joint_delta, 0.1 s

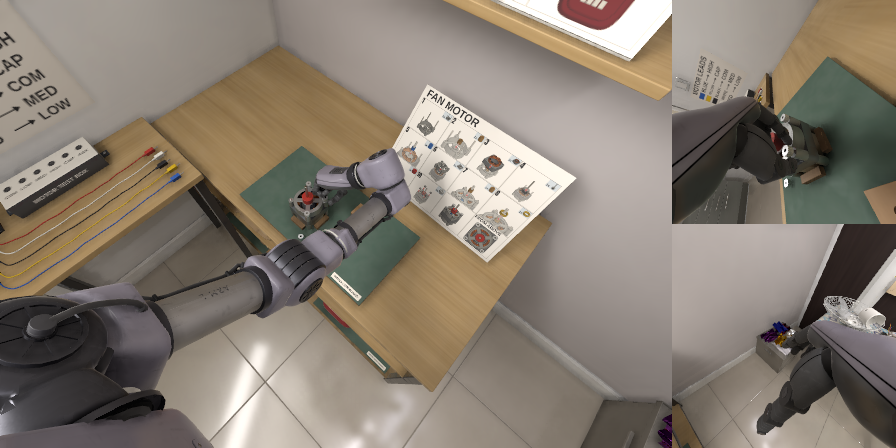R joints -3 7 135 -21 -100 67, 403 -362 247, 31 13 -94, 38 -92 0, 96, tips 15 -12 123, 26 105 124, 5 106 125, -16 106 122, -40 102 103. L joints 39 -1 42 -43 -106 90, 517 373 103, -36 7 -93, 13 -98 -13, 9, tips 15 -29 124, 22 -63 125, 5 -43 73, -11 -40 65, -27 -38 59. Torso joints 480. Base. Head 43 63. Camera 206 43 834, 33 31 -89, 68 -73 0

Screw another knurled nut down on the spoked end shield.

R498503502503498502500 L531505451530473553494t500497501i500504500m500500501r500500502l500500500 B500500500
